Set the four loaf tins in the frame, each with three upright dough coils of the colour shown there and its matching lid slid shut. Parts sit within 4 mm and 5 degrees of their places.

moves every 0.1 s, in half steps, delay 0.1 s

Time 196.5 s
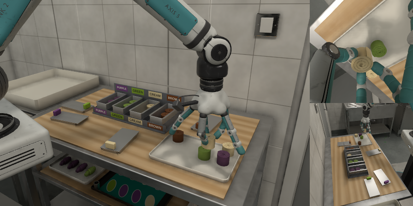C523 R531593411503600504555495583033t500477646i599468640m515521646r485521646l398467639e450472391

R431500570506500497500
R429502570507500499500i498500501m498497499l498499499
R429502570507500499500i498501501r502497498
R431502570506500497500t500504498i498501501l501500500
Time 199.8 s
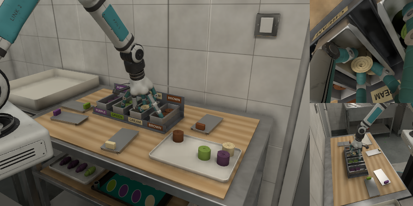C523 R487609496515596522553473581032t500477646i593469643m514520646r485520645l399467639e435476424

Rt500499500m500501500r499500500
Rm500501500r499501500
Rm501501500
Rt500499500r499502500
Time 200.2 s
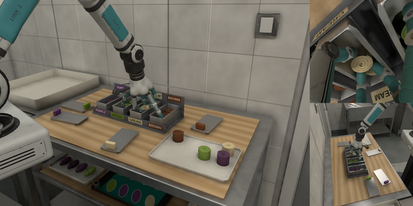C523 R487609496515596522553473581034t500476646i593469643m515521646r485521645l399467639e435476424

hold
R504500501r498501500
R506498503m501501499r498501500
R506494503
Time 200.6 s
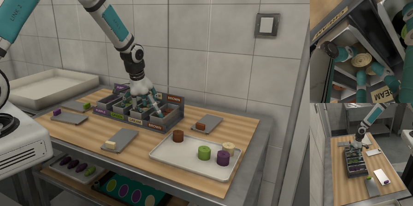C523 R487609496515596522553473581036t500475646i593469643m515521646r484522645l399467639e435476424

R506488503t500499500m500501500
R503480500
R500474497t500497500i509497494m501501501r500500501l495498496
R499468493496500504500t500497500i514496491r500501501
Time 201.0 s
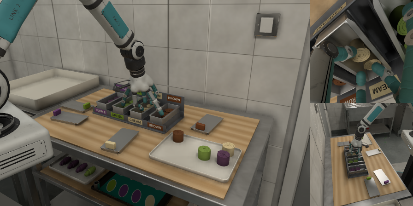C523 R487604496515596522553473581039t500473646i595469642m516523646r483523646l398466638e434474423

R500464492492500506500i514496490l495499496
R498468490492500506500i511497492l496499496
R497474492492500506500m501501500l496499497
R500486494i504499497l495499496
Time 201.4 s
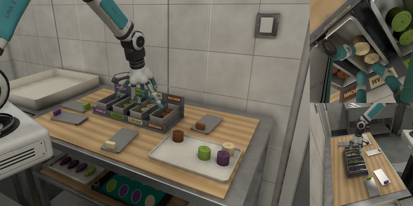C523 R486597494511598517554480582041t500471646i611464631m516523646r483523646l394466636e432472420

Ri502499498
Rl496499497
R503502500l496498496
R506502497t500497500m501502500r499502500
R514502483499500501500
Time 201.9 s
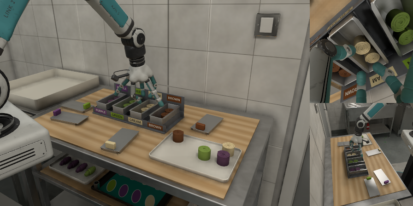C523 R486597494511598516554481582042t500471646i612463629m517524646r483523646l389464631e432472420

R529502464497500503500
R545500443493500504500
R556502429492500506500
R561502420492500506500
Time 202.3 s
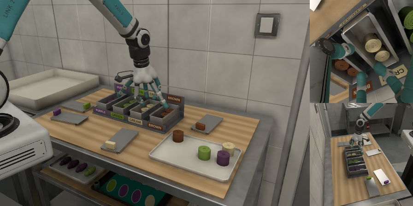C523 R492596484508599513554485583046t500468646i612463629m518525646r482525646l388463630e435472416

R564502414492500506500
R566502413492500506500
R568504413489500506500
R566504416489500506500
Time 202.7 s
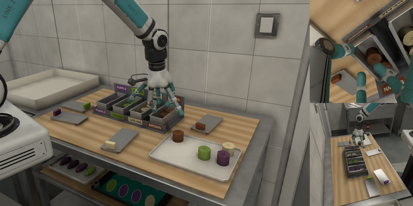C523 R507597463503600506555493583046t500468646i612463629m518526646r482525646l388463630e442473411

R560506422490500504500
R549508436493500504500
R538508453494500503500
R522508474
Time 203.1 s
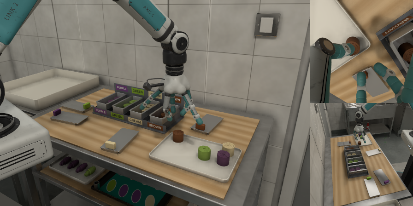C523 R516597450500600501555499584046t500468646i612463629m518526646r482525646l388463630e448475407

hold
hold
hold
R501528501
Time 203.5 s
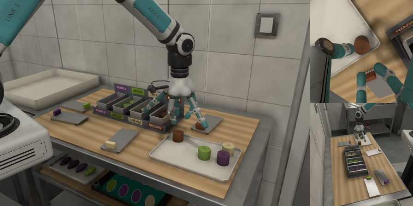C523 R518598448500600500555500584046t500468646i612463629m518526646r482525646l388463630e448475407

R503554503
R503562503
R504554501t500501500m500499500r501499500l499500499
R501542499t500504500m498496500r502497500
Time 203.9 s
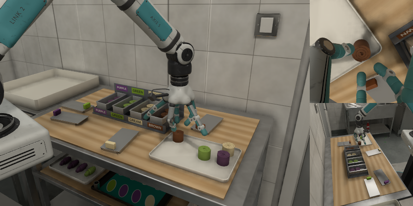C523 R518608448500600500555500584046t500468646i612463629m518526646r482525646l388463630e453480410

R501530499t500504500
R503516500t500504500m498497500r502496500
Rt500504500m497497500r502496500
Rt500504500m497497500r503496500
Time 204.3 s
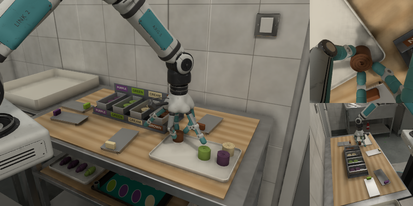C523 R518613448500600500555500584038t500473646i612463629m516522646r484522646l389464631e454481411

Rt500499500m497496500r500501500
Rt500503499i499500501m499498499r502498499l499500499
Rt500506497i496502504m498497498r503496498l502501501
R503500500t500505498i494502505m500499499r502498499l504501503
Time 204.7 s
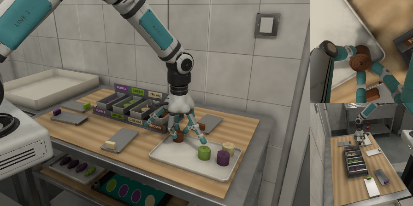C523 R518613448500600500555500584035t500474647i611464630m515520647r485520647l391465632e454481411

R503484500i494502505m499498499r502497499l503501502
R503462500i494502505m498497499l501500500
R503436500t500504499i494502504
R501420501499500501500i494502504l497499498
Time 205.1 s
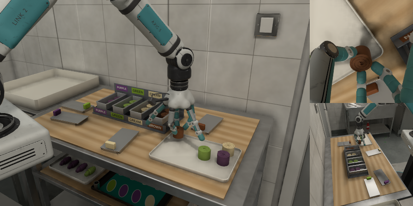C523 R518605448500600500555500584034t500475646i604466636m515520646r486520647l398467639e451478409

R496424516496500504500i495502504
R486438534492500506500t500504498i496501503m498497498r502497498l497499498
R471466561486500509500t500505498i496501502m498496498r502496498l499500499
R458490582482500513500i496501502l501500501
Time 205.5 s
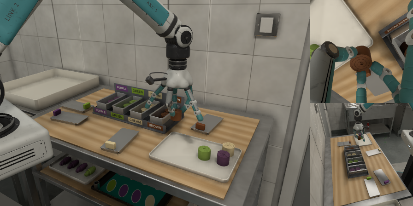C523 R514591455497600494555506583033t500475646i598468640m514520646r486520646l396466637e446475410

R454510592480500514500t500505498i497501502
R457518590482500513500i497501502l503501502
R465534567483500511500m497496498l502501501
R476550541487500510500
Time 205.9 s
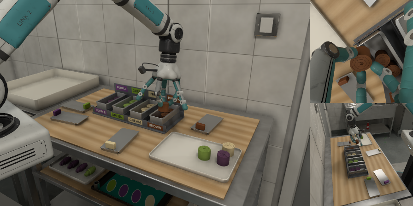C523 R504595473488597480553523581032t500476646i595469642m514519646r486519646l399467639e448485424

R489552517l503501502
R497540503499500501500m498497499r502496499l505502503
R501522496
hold
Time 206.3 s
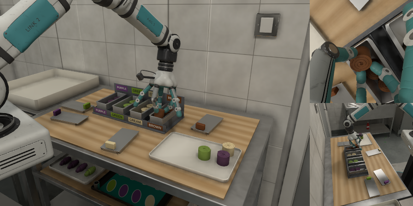C523 R503603475485596477553527580031t500476646i594469643m514519646r486519646l403469641e450490428

Rl503501502
hold
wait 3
R501500499
hold
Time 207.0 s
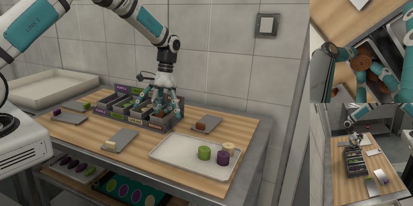C523 R503603475485596478553527581031t500476646i594469643m514519646r486519646l406470643e450490428

R501502499
hold
hold
R501506499
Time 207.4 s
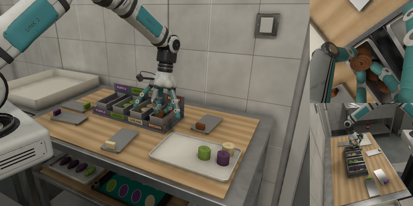C523 R502603475485596478553527581031t500476646i594469643m514519646r486519646l406470643e450489428

R501510499
R501510499
R503508500t500503499m499497499r501498499
Rt500501500m500499500r500499500
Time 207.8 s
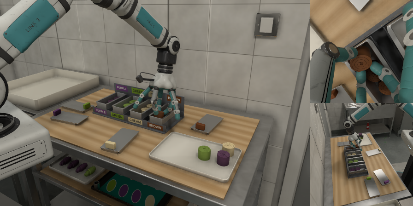C523 R502604474485596477553527581031t500476646i594469643m514519646r486519646l406470643e451490428

Rt500499500m500501500r500501500
Rm500501500
Rt500499500m501501500r499501500
Rm501501500
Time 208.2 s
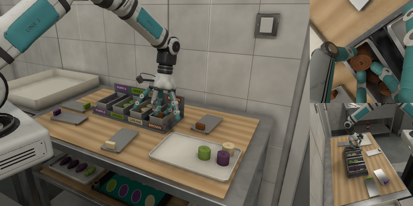C523 R502605474485596477553527581034t500475646i594469643m515521646r485520647l406470643e451490428

Rt500498500m501502500r498502500
hold
Ri501500499l499500499
Rt500499500i510497494m501501500r499501500l490497494
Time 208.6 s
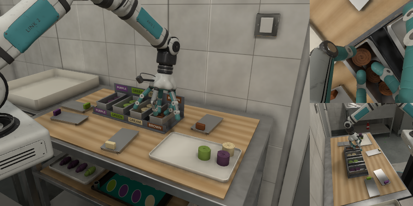C523 R502605474485596477553527581038t500473646i594469643m515522646r484522647l406470643e451490428

Rt500499500i514495491r499501500l487496491
R503496500t500498500i513496491m501501500r499502500l489496492
R503490500m501501500l496498497
R503482500i503499497
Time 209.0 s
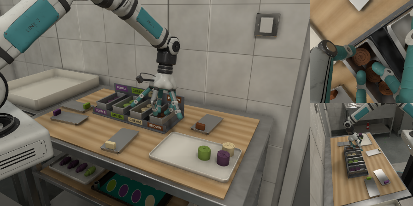C523 R502604475485596478553527581041t500471646i608465634m516523647r483523647l396466637e450489428

R503476500503500500500l496499497
R506476506511500494500l495499496
R510478513518500487500i502499498l495498495
R511482514522500486500
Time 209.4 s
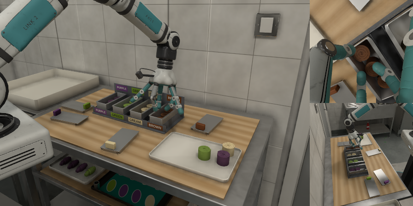C523 R503599476488598483554521582042t500471646i607465635m517524647r483524647l391465633e448484425

R513484515524500484500i503499497l496499496
R513486515524500484500l497499498
R510488515522500486500
R507494510514500491500l497499497
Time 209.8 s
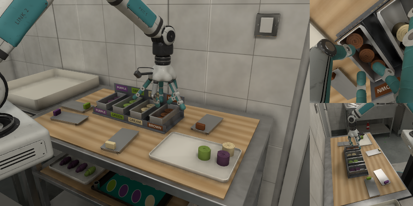C523 R505595479500600500555500584042t500471646i606465636m517524647r483524647l390464632e443478420

R506500503506500497500
hold
hold
R504508507504504501500t500501500i507498493m499499500r501498500
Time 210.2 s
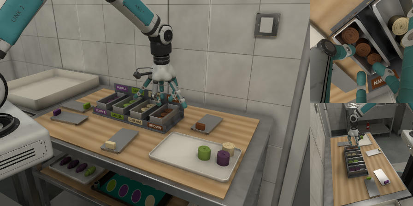C523 R506595480503600504555495584042t500471646i605466636m517524647r483524647l387463629e443477419

R509514514508508500500t500505500m497496500r503496500
R511516517510508498500t500508500m495493500r505493500
R511516517510508498500t500510500m494491500r506491500
R511516517510508498500t500502499m499499499r501498499
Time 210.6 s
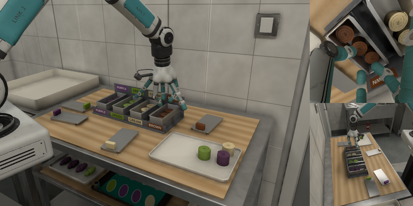C523 R507597483504599510559490580031t500477647i608465634m514519647r486519647l387463629e444478420

R511516517510508498500t500505498i503499497m497496498r503496498l503501503
R511514517510508498500t500502500i505498496m498498500r502498500l499500500
R510516515510508498500t500503501m498497501r502497501
R511516517511508497500t500502501m498497501r502497501
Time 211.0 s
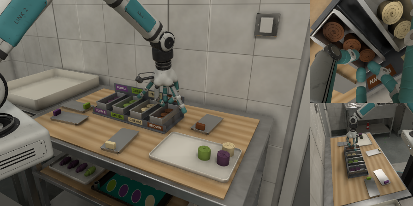C523 R509600488506598517564483575020t500482646i611464631m510515647r489515647l388464630e445480420

R511516517511508497500t500501499m499498499r501498499
R511516517510508498500t500505497i496501503m497495497r503495497l502501502
R510518515508508500500t500499500i501500500m500499499r501499499l499500499
R507526510506504500500t500502499i499501501m499498499r502498499l500499500
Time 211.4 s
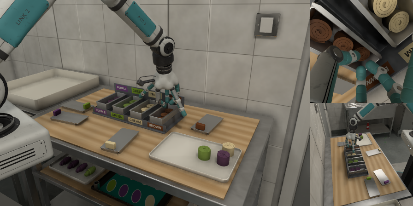C523 R511603492509597524568477570012t500485645i610464631m508511645r492511645l389464631e447481422

R503536503t500503499i495502504m498498499r502498499l503501502
R503530500l505502505
R503518500i494502505l506502505
R504508501i494502505l506502505
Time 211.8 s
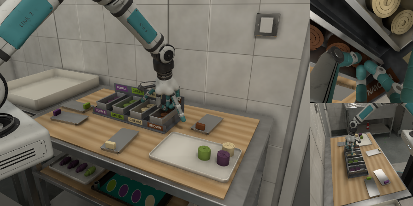C523 R511608492509596525568476569008t500488644i606466634m507510644r493510645l392465634e448484423

R507506501i494502504l506502505
R510504504i494502504l505501504
R511504503t500499501i494502504l502501502
Ri494502504l500500499
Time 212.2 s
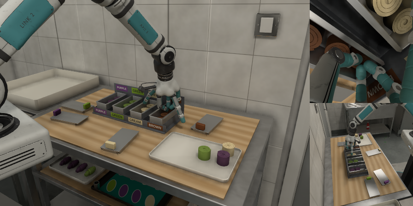C523 R512609492509596525568476569007t500489643i600468639m507509644r493509645l399467639e449485423

R506502500i494502503m499500500
R504496501t500495503i512496491m502505503r498503502l491497493
R504490501t500494504i513496491
R504480501t500496503i513496491m502505503l490497492
